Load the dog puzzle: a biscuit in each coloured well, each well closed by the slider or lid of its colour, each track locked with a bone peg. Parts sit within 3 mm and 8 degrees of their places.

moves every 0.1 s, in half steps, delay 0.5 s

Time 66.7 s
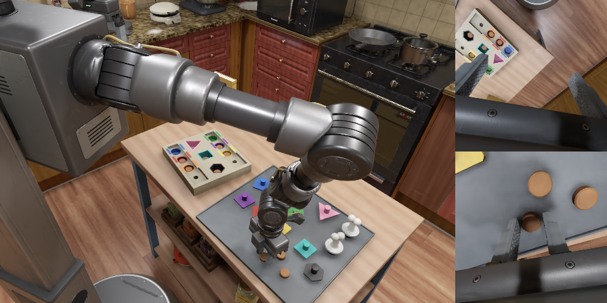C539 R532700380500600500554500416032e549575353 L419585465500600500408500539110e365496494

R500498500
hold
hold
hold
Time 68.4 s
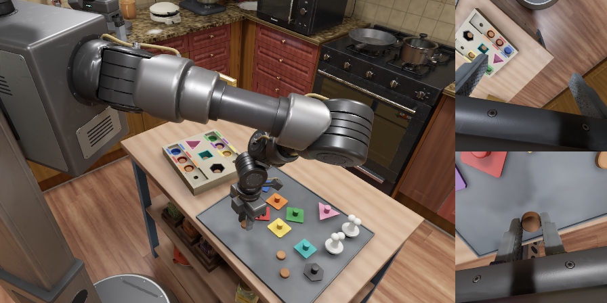C539 R515689404500600500554500416026e552581369 L420585465500600500408500539110e365496494

R436500595
R435500597
R437500597
R437500595
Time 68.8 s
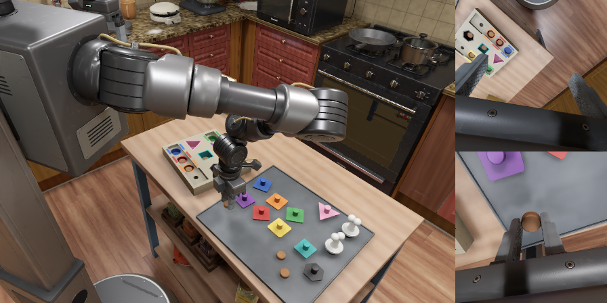C539 R502689424500600500554500416026e550588397 L419585465500600500408500539110e365496494

R436498595e439504604
R436498595e432500600
R437500597
R437500597
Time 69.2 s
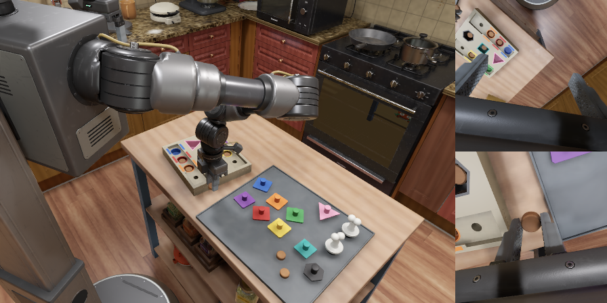C539 R490689443500600500554500416026e541593422 L419585465500600500408500539110e365496494

R437500595
R436500595
R438502593
R441502588
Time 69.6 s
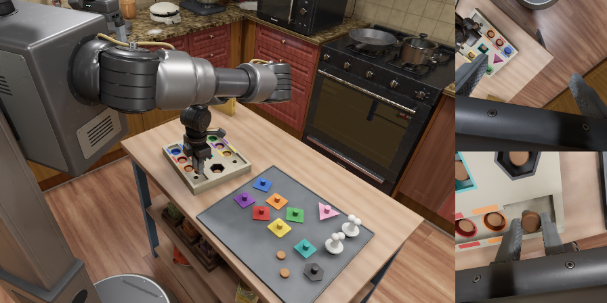C539 R477689462500600500554500416026e528594441 L419585465500600500408500539110e365496494

R451506574
R465510553
R477512533
R490508516
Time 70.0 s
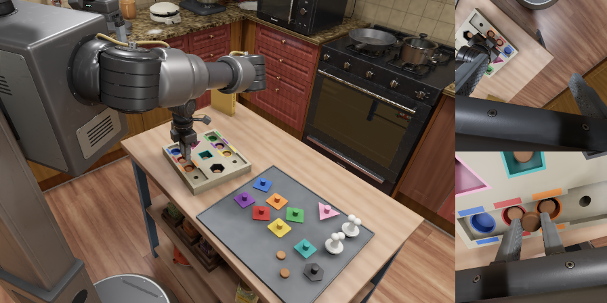C539 R464689481500600500554500416026e512595455 L419585465500600500408500539110e365496494

hold
hold
hold
hold
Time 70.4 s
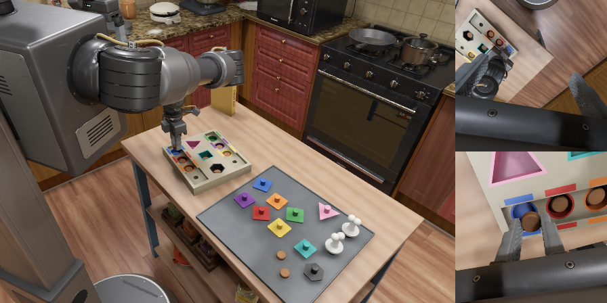C539 R456691492500600500554500416026e501595462 L419585465500600500408500539110e365496494

R500516500
R500530500
R500534500
R500526500
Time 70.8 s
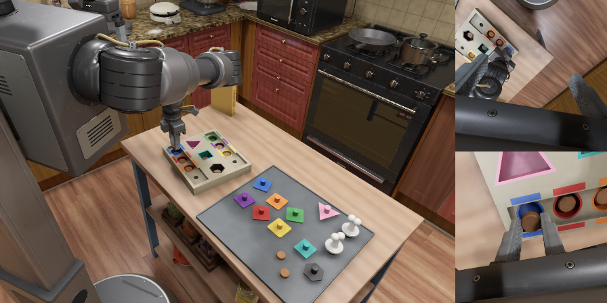C539 R455691493500600500554500416026e500596462 L419585465500600500408500539110e365496494

hold
R500504500
hold
hold
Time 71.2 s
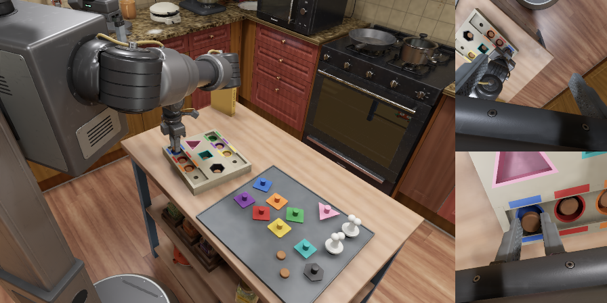C539 R455696493500600500554500416026e499599461 L419585465500600500408500539110e365496494

hold
R500500500500500500506
hold
hold
hold
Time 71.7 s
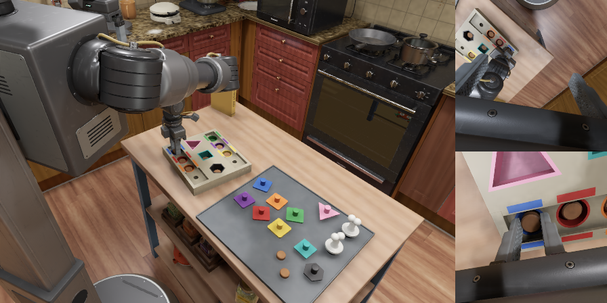C539 R455698493500600500554500416026e499600461 L419585465500600500408500539110e365496494

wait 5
R500496500
R500486500
R501466498e509474506
R513460481
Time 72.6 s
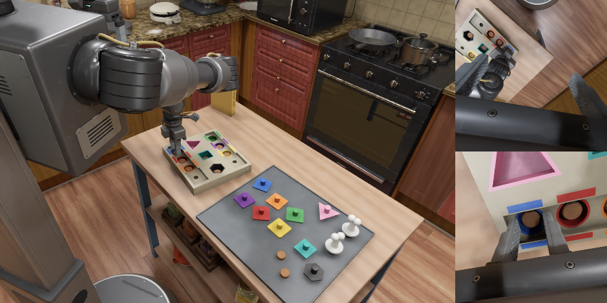C539 R455698493500600500554500416032e499600461 L419585465500600500408500539110e365496494

R538466450
R560480423
R570490409
R573498404
R575500404
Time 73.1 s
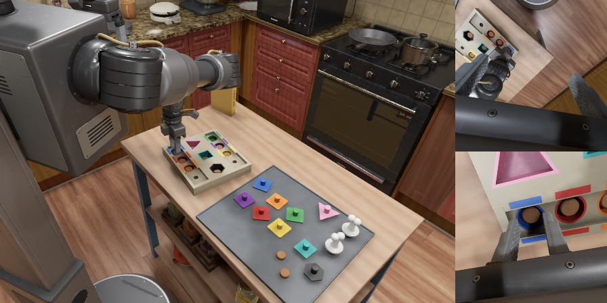C539 R456692492500600500554500416032e501596461 L419585465500600500408500539110e365496494

R573500405e578492424
R573500405
R573500404
R573500404
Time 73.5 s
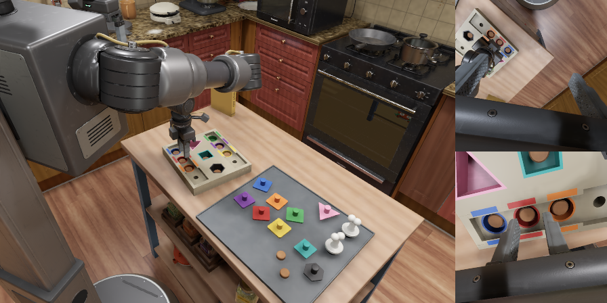C539 R469690475500600500554500416032e518595450 L420585465500600500408500539110e365496494

R573500404
R573500404
R573500405e550478383
R573500405500498500500e543472379
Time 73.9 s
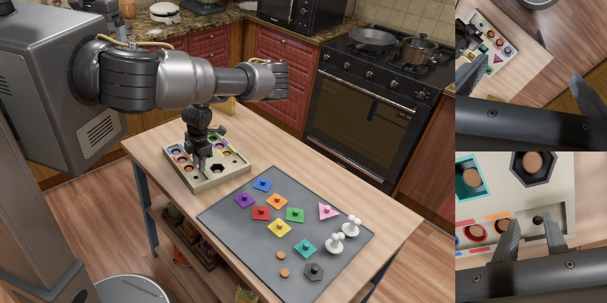C539 R484689457500600500554500416032e534593434 L419585465500600500408500539110e365497494

R573500405
R573500405
R573500405
R573500404
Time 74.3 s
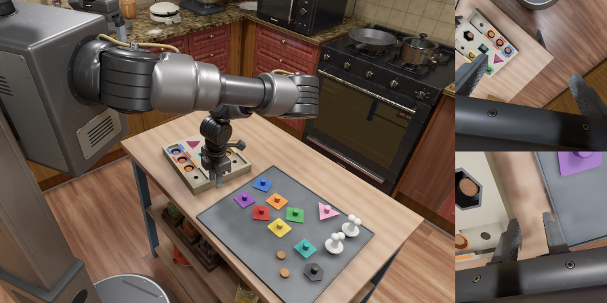C539 R499690438500600500554500416032e546590411 L420585465500600500408500539110e365496494

R573500405
R573500404
R573500405
R573498405
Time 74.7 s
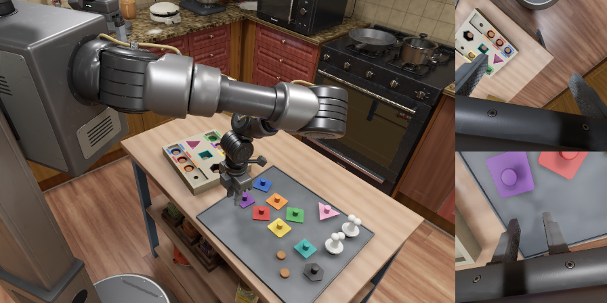C539 R514690419500600500554500416032e552584384 L419585465500600500408500539110e365496494

R569498411
R563500417
R548506436
R532514457
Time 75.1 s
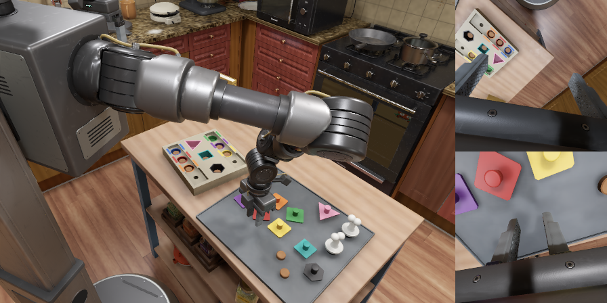C539 R529690400500600500554500416032e551576361 L419585465500600500408500539110e365496494

R518516480
hold
hold
R498500499
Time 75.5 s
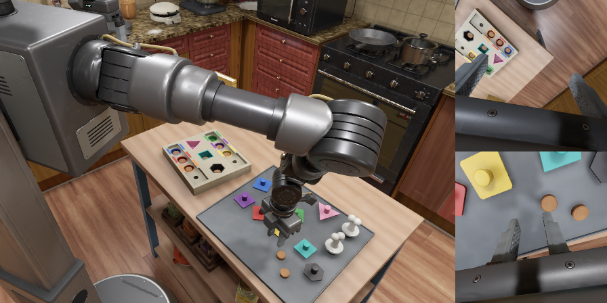C539 R542690384500600500554501416032e548570348 L419585465500600500408500539110e365496494

hold
R498502499
R500518500
R500536500
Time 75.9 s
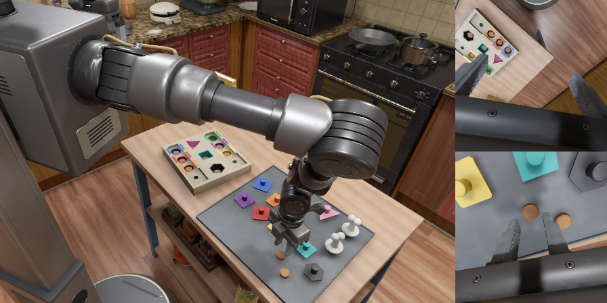C539 R544692381500600500554500416032e547570347 L420585465500600500408500539110e365496494

R500542500
R499534502500498500500
R500520500
hold
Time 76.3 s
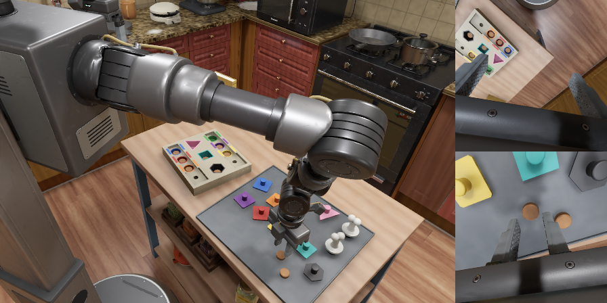C539 R544693381500600500554500416032e548570348 L419585465500600500408500539110e365496494

hold
hold
hold
hold
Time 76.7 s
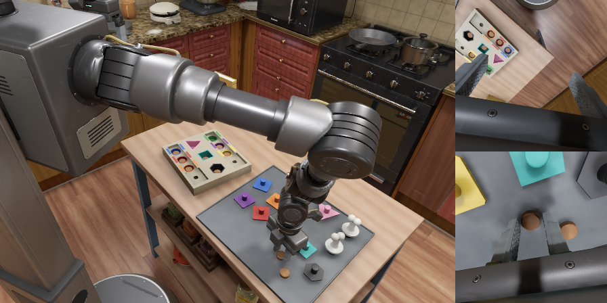C539 R544700381500600500555500417032e549575353 L420585465500600500408500539110e365496494

R499500502500500500492
hold
R500498500
hold
hold
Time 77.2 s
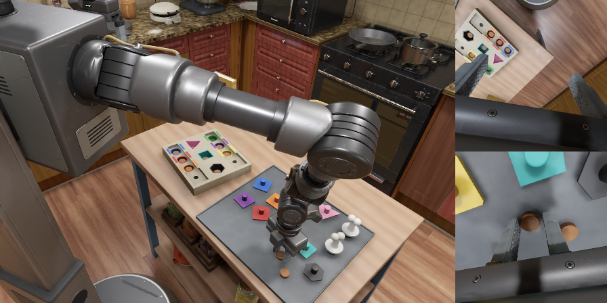C539 R544700381500600500555500417032e549575353 L419585465500600500408500539110e365496494

hold
R497480505
R494462515
R482448543
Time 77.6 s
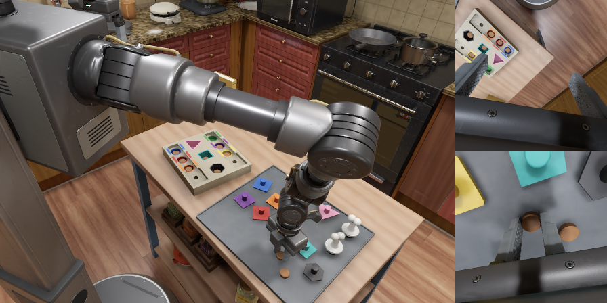C539 R544700381500600500555500417026e549575353 L419585465500600500408500539110e365496494

R470448573
R462460596500502500500
R459478607e520524574
R458492613e521530601
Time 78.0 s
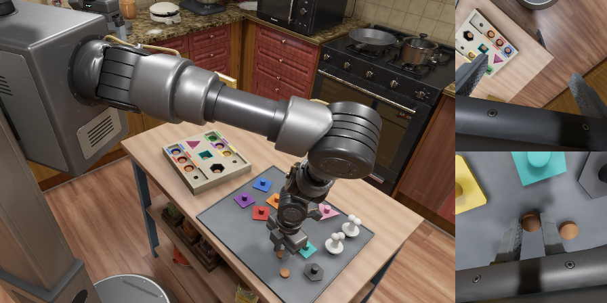C539 R544697382500600500555500416026e549573351 L420585465500600500408500539110e365496494

R459496615e516534610
R456500612e511532615
R454500612e504530617
R453500614
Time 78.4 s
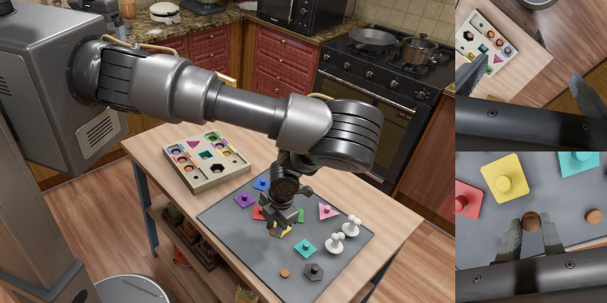C539 R536689399500600501554501416026e551574358 L419585465500600500408500539110e365496494

R455500614
R455500614500502500500
R456500612
R455498614
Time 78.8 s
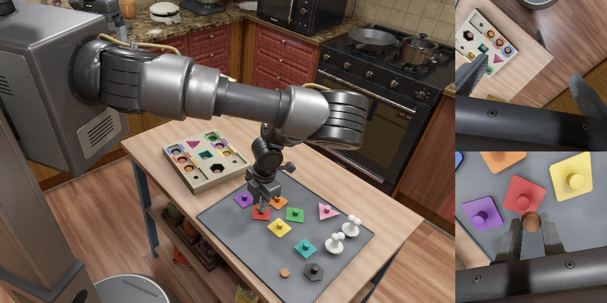C539 R528689422500600500554500416026e553580380 L420585465500600500408500539110e365496494

R456498612
R456498612
R456500612e451506605
R456500612
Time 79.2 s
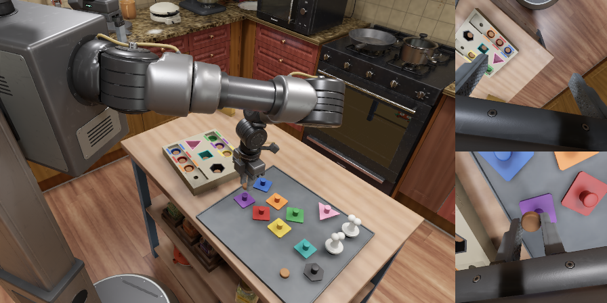C539 R519689444500600500553500416026e550585403 L419585465500600500408500539110e365496494

R456500612
R456500610500502500500
R458498613
R458500613
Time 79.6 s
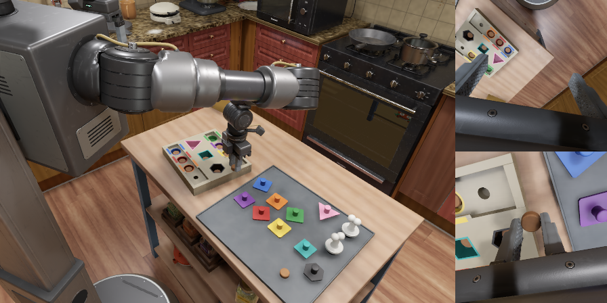C539 R510689467500600500553500415026e541588425 L419585465500600500408500539110e365496494

R456500610
R458502603
R466506590
R476510566
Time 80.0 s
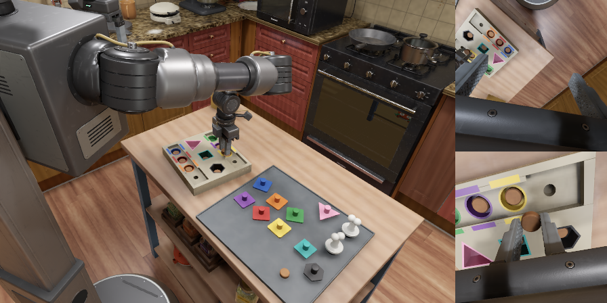C539 R501689489499600500553500415026e527589444 L419585465500600500408500539110e365496494

R485512541501502498500
R493508519
R498504508
hold
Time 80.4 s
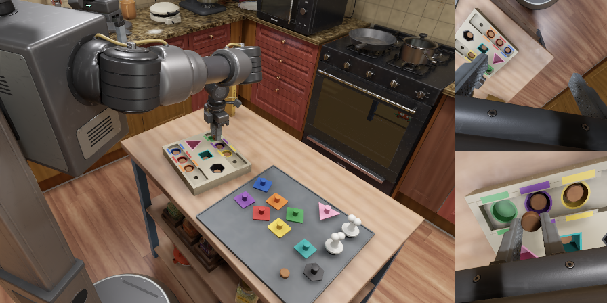C539 R492689509499600500553500415026e509591459 L419585465500600500408500539110e365496494

hold
hold
R500516500
R500530500
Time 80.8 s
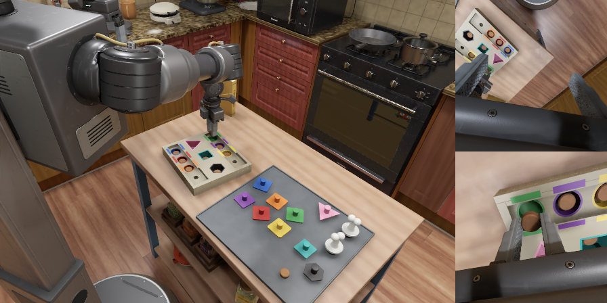C539 R490691515500600500552500415026e500592463 L419585465500600500408500539110e365496494

R501534498
R501526498
R500516500
hold
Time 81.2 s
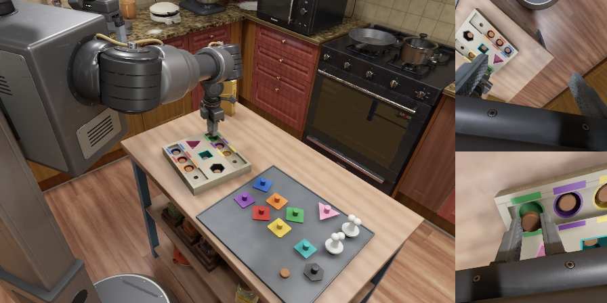C539 R490692515500600500552500415026e500593463 L419585465500600500408500539110e365496494

hold
hold
R500498500500500500506
hold
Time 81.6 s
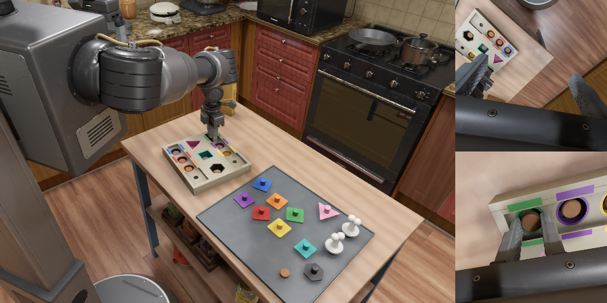C539 R490698515500600500552500415026e497596463 L419585465500600500408500539110e365496494

hold
hold
hold
R500498500
R501486498
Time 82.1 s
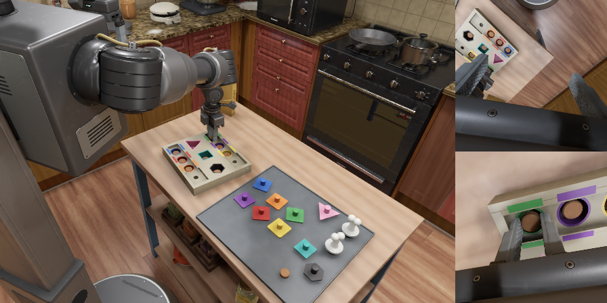C539 R490697515500600500552500415032e497596463 L419585465500600500408500539110e365496494

R501466498
R508458477
R520466439
R533480405e611476432
R540490389
R541496385
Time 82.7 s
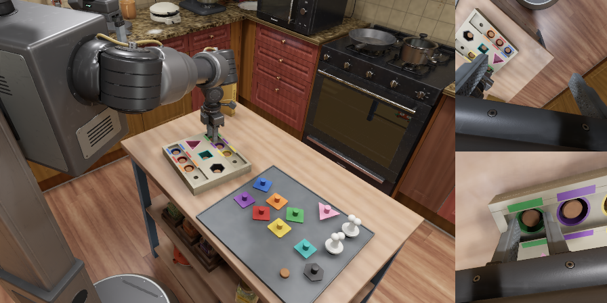C539 R490696515500600500552500415032e499594463 L419585465500600500408500539110e365496494

R541500385
R539502386
R539502384
R539500384
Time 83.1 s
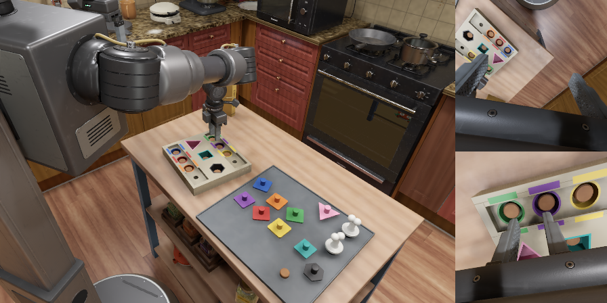C539 R495690502500600500552500415032e519590452 L419585465500600500408500539110e365496494

R541500383
R541500383
R541500383
R540500387
